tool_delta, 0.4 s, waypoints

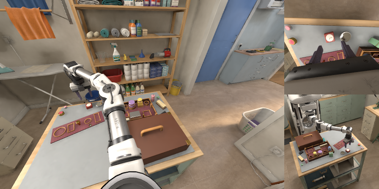R -415 450 540, 0 100 0, 87 0 50, 60. Base. Camera 569, 0 62 78, 100 0 0

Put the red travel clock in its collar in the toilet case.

R500501500500500500500 B500514500
